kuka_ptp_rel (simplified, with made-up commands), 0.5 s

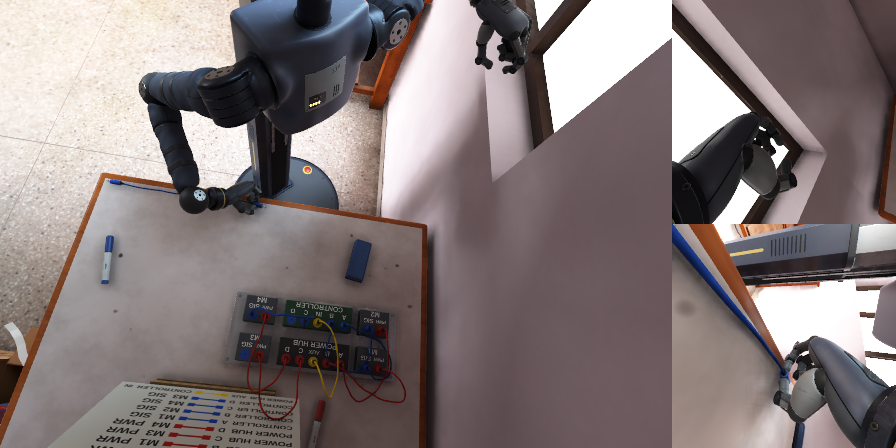R joints -56 12 30 129 88 -87 -160, 156 -232 2, 61 38 -70, -53 85 1, 1, tips 17 35 105, 20 60 107, 7 43 71, -10 40 63, -21 40 57. L joints 13 124 44 136 93 -66 72, 386 214 537, 50 0 -87, -87 0 -50, 12, tips 17 -28 106, 17 -66 108, 6 -43 74, -10 -40 66, -21 -39 60. Torso joints 721. Base. Camera 552 -450 1044, -19 34 -92, 62 77 16

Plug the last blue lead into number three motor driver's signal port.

R: PTP_REL {A1 0.03, A2 0.01, A3 -0.04, A4 0.03, A5 -0.05, A6 0.02, A7 0.08}
R: GRIP(0.6)
R: SET_thumb({thumb_x 0.7, thumb_y 2.0, thumb_z -0.4})
R: SET_index({index_x 0.5, index_y -0.9, index_z 0.0})
R: SET_middle({middle_x 0.1, middle_y 0.1, middle_z -4.8})
R: SET_ring({ring_x 0.1, ring_y -0.1, ring_z -2.8})
R: SET_little({little_x -0.4, little_y 0.1, little_z -1.6})
L: PTP_REL {A1 -0.04, A2 -0.06, A3 -0.07, A4 -0.02, A5 -0.07, A6 0.02, A7 -0.05}
L: GRIP(12.2)
